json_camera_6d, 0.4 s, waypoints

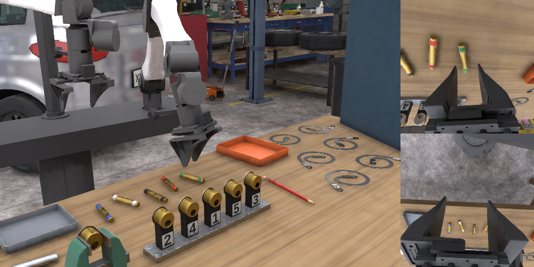R -316 -73 1102, -1 95 30, 79 -18 58, 75. L -28 66 1075, 25 95 18, 59 -30 75, 38. Camera 440, -2 -95 -30
{"right": {"position": [-0.316, -0.073, 1.102], "rotation": [-0.610, -0.240, 0.755, 0.792, -0.179, 0.583], "gripper": 0.075}, "left": {"position": [-0.028, 0.066, 1.075], "rotation": [-0.764, 0.080, 0.640, 0.593, -0.301, 0.746], "gripper": 0.038}}

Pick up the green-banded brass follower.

{"right": {"position": [-0.316, -0.073, 1.102], "rotation": [-0.610, -0.240, 0.755, 0.792, -0.179, 0.583], "gripper": 0.075}, "left": {"position": [-0.023, 0.104, 1.074], "rotation": [-0.761, 0.078, 0.644, 0.597, -0.304, 0.742], "gripper": 0.038}}
